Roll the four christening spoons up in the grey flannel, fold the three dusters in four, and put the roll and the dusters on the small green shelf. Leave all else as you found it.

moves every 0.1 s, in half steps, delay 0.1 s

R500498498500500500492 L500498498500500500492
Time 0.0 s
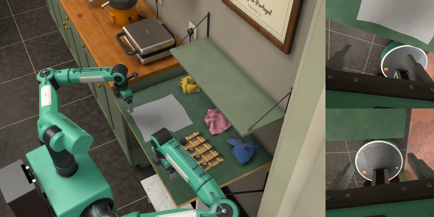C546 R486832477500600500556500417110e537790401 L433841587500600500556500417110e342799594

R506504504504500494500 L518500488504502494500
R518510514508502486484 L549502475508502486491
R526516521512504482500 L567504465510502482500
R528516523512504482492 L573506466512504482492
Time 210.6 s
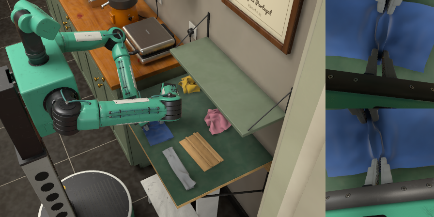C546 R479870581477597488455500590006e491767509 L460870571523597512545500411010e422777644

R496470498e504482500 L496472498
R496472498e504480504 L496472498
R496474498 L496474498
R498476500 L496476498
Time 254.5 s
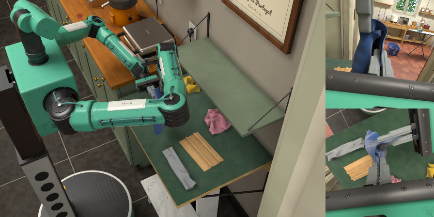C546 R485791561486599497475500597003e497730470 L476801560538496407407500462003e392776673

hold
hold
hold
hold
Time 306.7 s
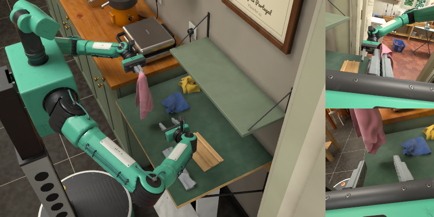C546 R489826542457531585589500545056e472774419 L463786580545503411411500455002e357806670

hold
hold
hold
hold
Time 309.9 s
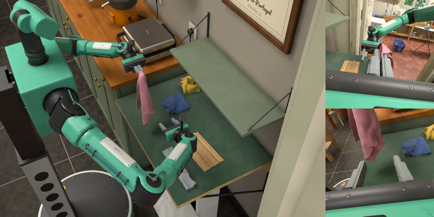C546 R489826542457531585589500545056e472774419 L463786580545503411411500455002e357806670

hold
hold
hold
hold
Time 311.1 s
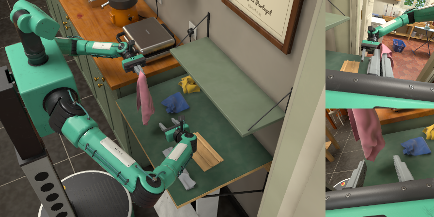C546 R489826542457531585589500545056e472774419 L463786580545503411411500455002e357806670

hold
hold
hold
hold
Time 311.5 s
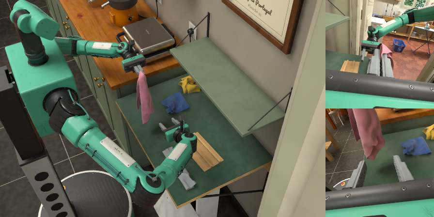C546 R489826542457531585589500545056e472774419 L463786580545503411411500455002e357806670

hold
hold
hold
hold
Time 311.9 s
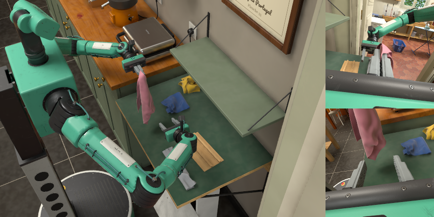C546 R489826542457531585589500545056e472774419 L463786580545503411411500455002e357806670

hold
hold
hold
hold
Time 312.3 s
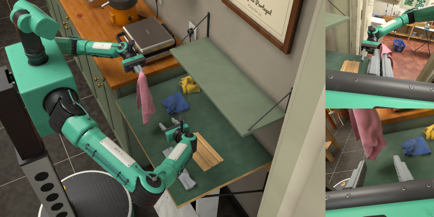C546 R489826542457531585589500545056e472774419 L463786580545503411411500455002e357806670

hold
hold
hold
hold
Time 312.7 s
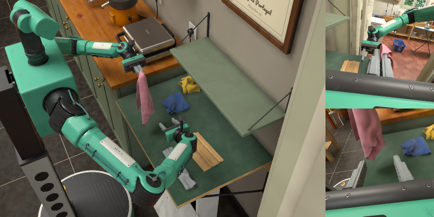C546 R489826542457531585589500545056e472774419 L463786580545503411411500455002e357806670

hold
hold
hold
hold
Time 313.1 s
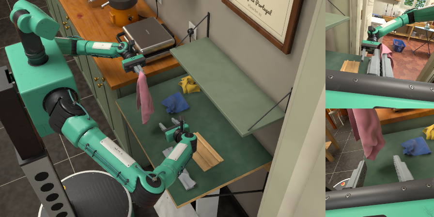C546 R489826542457531585589500545056e472774419 L463786580545503411411500455002e357806670

hold
hold
hold
hold
Le506478516
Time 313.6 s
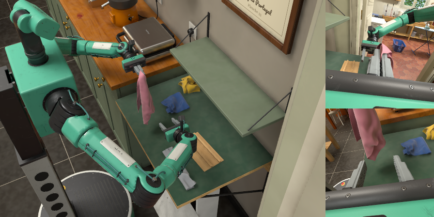C546 R489826542457531585589500545056e472774419 L463786580545503411411500455002e357806670

Le511448536
L496498500e513434542
Le515434538
Le515436532
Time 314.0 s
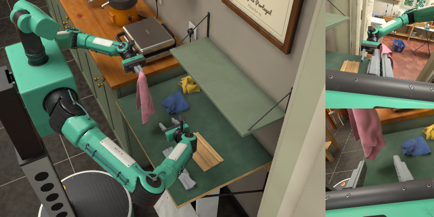C546 R489826542457531585589500545056e472774419 L462786580545503411411500455002e359796676

Le515440526
Le518444522
Le518446518
Le518450514
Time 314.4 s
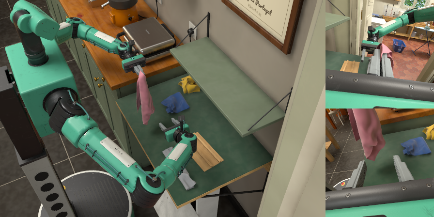C546 R489826542457531585589500545056e472774419 L462786580545503411411500455002e362783683

Le520450512
Le518452512
Le520452508
L498498500e520454506
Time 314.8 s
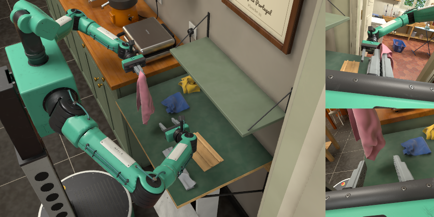C546 R489826542457531585589500545056e472774419 L462786580545503411411500455002e365772686

Le520452506
Le520454504
L498498500500494500500e512468502
L502496502502482502500e490504502
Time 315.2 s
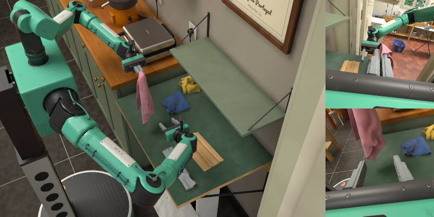C546 R489826542457531585589500545056e472774419 L463786580546503411411500454002e369762687

L504496504502472502500
L502494502502468500500
L502494502502468500500
L502494504502468502500
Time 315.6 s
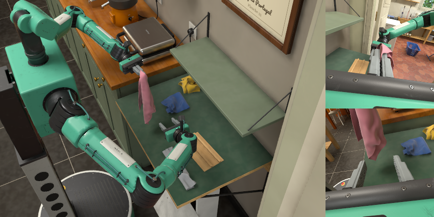C546 R488826542457531585589500545056e472774419 L464785580563505422422500437002e364768687

L504494502500468502500
L504492502500468500500
L504490504504472504500
L504490504510480514500e518504494
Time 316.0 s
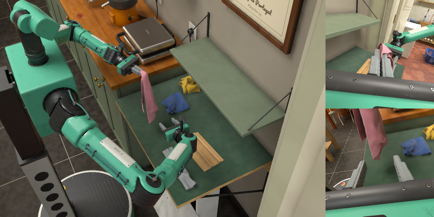C546 R489826542457531585589500545056e472774419 L465784581579508439439500421002e358787682

L504490502516490522500e542452513
L504490500517494526500
L504488500517496528500
L502488502519496528500
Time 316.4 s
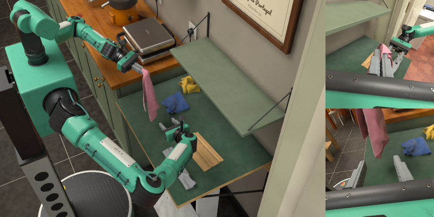C546 R489826542457531585589500545056e472774419 L466782582581527448446499416002e364781683

L502486502519494526500
L502486500517494526500
L502486500517498526500
L502484500519506524500
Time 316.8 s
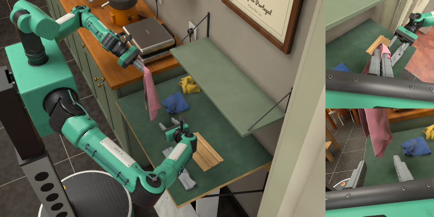C546 R489826542457531585589500545056e472774419 L468780582575550456449500414002e376766684

L502482500518512522500
L500482500518514522500
L500480500518516520500
L502478500518516520500
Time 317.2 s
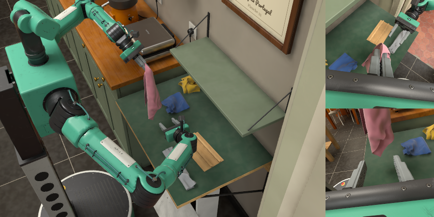C546 R489826542457531585589500545056e472774419 L468776582560568458441502419002e384752683

Re502502504 L502480500518516522500e534448483
L500482498518516522500e536454481
L500484498518516520500e539460475
L500486498518516520500
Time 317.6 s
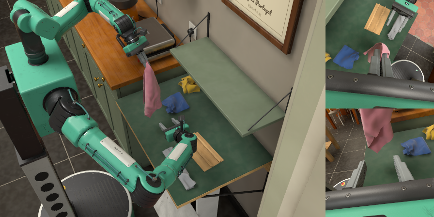C546 R489826541457531585589500545056e472774419 L469772582543582462432502427002e392740679

L500488500520516518500
L500488500522516516500
L498492500522516516500
L498492500522518514500
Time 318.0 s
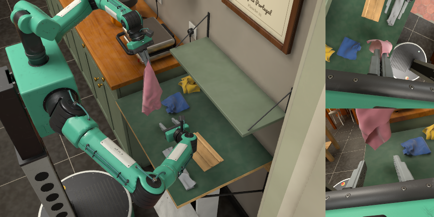C546 R489826541457531585589500545056e472774419 L470770581526592471423502436002e400733673

L498492500522518514500
L498494500522518514500
L498494500522518514500
L498494500522516514500
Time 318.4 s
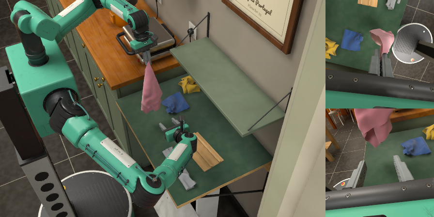C546 R489826541457531585589500545056e472774419 L470769581512598484415501448002e408727665

L498496500520514512500
hold
L496498502504502502500
L496498504500500500500
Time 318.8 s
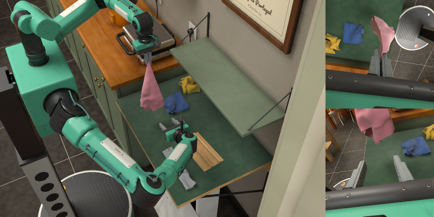C546 R489826541457531585589500545056e472774419 L471768581504600494411500455002e414723659

L496498502
hold
hold
hold
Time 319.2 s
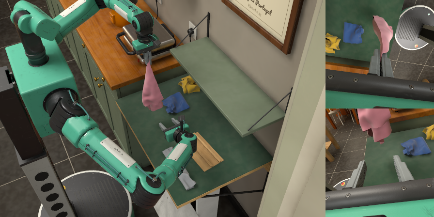C546 R489826542457531585589500545056e472774419 L470768581504600494411500455002e414723659

hold
hold
hold
hold
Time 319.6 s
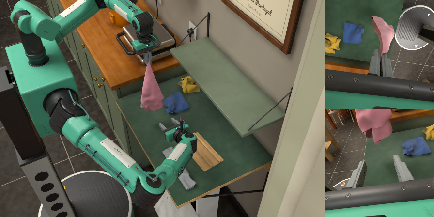C546 R489826541457531585589500545056e472774419 L470768581504600494411500455002e414723659

hold
hold
hold
hold
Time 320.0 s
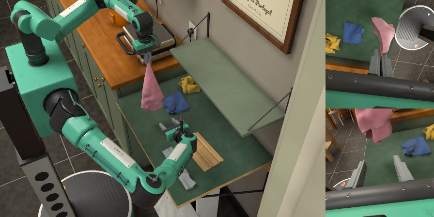C546 R489826541457531585589500545056e472774419 L470768581504600494411500455002e414723659

hold
hold
hold
hold
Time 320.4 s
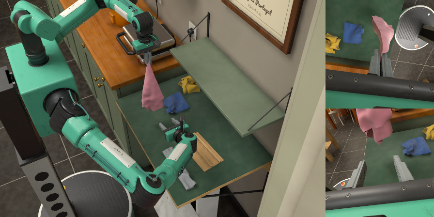C546 R489826541457531585589500545056e472774419 L470768581504600494411500455002e414723659

hold
hold
hold
hold
hold
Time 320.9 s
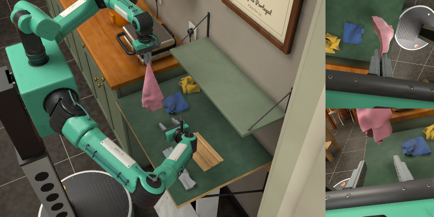C546 R489826541457531585589500545056e472774419 L470768581504600494411500455002e414723659

hold
hold
hold
hold
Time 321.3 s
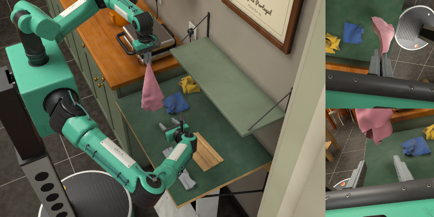C546 R489826541457531585589500545056e472774419 L470768581504600494411500455002e414723659

hold
hold
R496496500502500500500 L498498502506512500500e506488490
R494494500504502502500e494510500 L500498504512524500500
R494494500504502502500e492516500 L500498502514528500500
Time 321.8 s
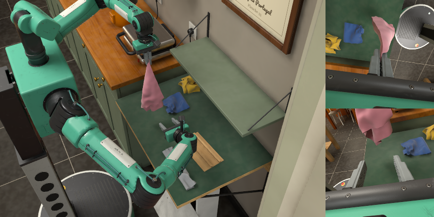C546 R488826541457531585589500545056e472774419 L470768581503600495409501458002e414722658

R494496500504500502500e494518502 L498498502514528500500
R494494502504500502500e496514502 L498496504516528500500
R494494502504500502500e494516502 L498496504516530500500
R494494502504500502500e494516502 L498496504514528500500
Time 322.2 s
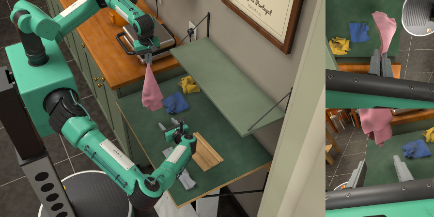C546 R488826541457527586590500544056e470777418 L471768582503600506402504479002e416719654

R492496500504500502500e494516502 L500496504514528500500
R492496502504500500500e494516502 L500496502514528500500
R494496502504500502500e494516502 L500496502514528500500
R494494500504500502500e494516502 L498498504514528500500
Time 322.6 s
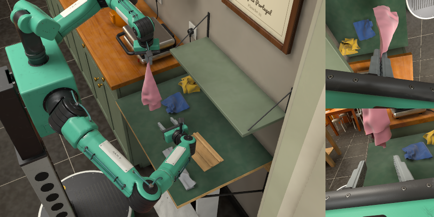C546 R487825541457524587589500545056e468780418 L472768582504599516400504501002e418717651

R494494500504500502500e492516502 L498498504514528500500
R494494502504500502500e492516502 L498496502514528500500
R494496502504500502500e494516504 L498496502514528500500
R494496500504500502500e494516502 L500496504514528496500
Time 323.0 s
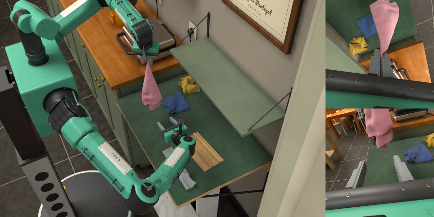C546 R486824541456520588589500545056e466783418 L472767582508596525403502523002e420715648

R494494500504500500500e492516502 L500496504514526492500
R492494502504500500500e492516502 L498498504514526490500
R492494502504500502500e494514504 L498498502512526488500
R492494502504500502500e492516504 L500496504512526488500
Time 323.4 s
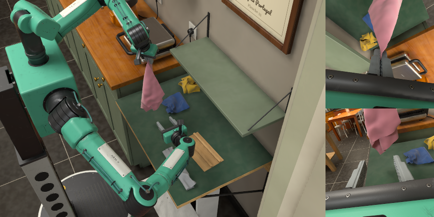C546 R485823541456518588589500545056e464786417 L473767583518592533409503542002e419712647

R494494500504500502500e492516502 L500494504514526488500
R494494500504500502500e492516502 L500496504514526486500
R494494502504500502500e492516502 L500498504512526486500
R492494502504500502500e492516504 L500496504512526488500
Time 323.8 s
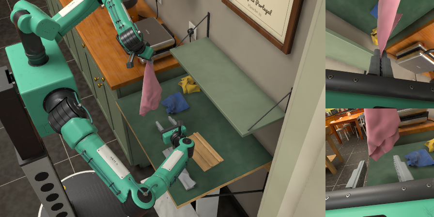C546 R485823541456514589589500545056e462789417 L473767583534586538420505560002e418710648

R492496502e490518504 L500496504512526488500
R494494500504500500500e490516504 L498496502514526488500
R494496500504500502500e490516504 L498498502514526488500
R494496500504500502500e492516504 L498498502512526488500
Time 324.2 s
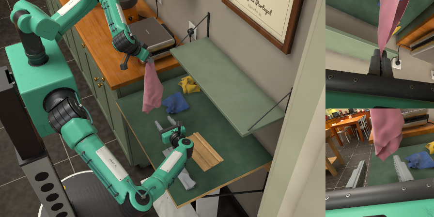C546 R484822541455511589589500545056e459792417 L474766584549579538434505575002e416707649

R496496502504500502500e492520506 L498498502512526488500
R496496502504500502500e490520506 L498498502512524488500
Re490516504 L498498502510522488500
L496498502508514492500
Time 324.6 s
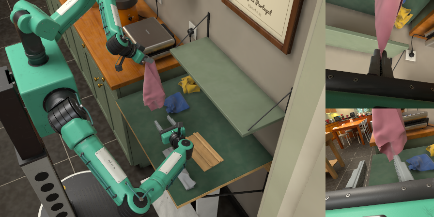C546 R483821541455508589589500545056e457795418 L474766584563570534450502587002e413706652

hold
hold
hold
hold
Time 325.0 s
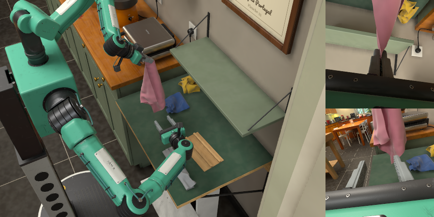C546 R483821541455507589589500545056e457796418 L474766584567567533456500590002e412706652

hold
hold
hold
R496498502
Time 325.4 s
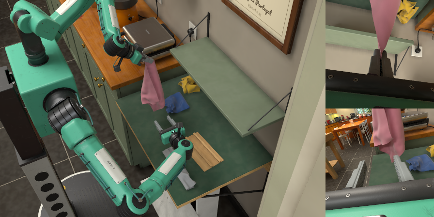C546 R483821541455507589589500545056e457796418 L474766584567567533455500590002e412706652

L496498502
hold
hold
hold
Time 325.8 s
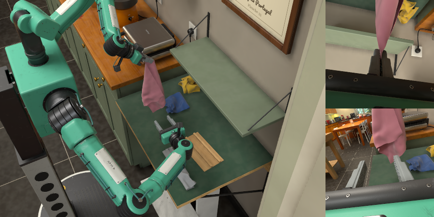C546 R483821542455507589589500545056e457796418 L474766584567567533455500590002e412706652

hold
hold
hold
hold
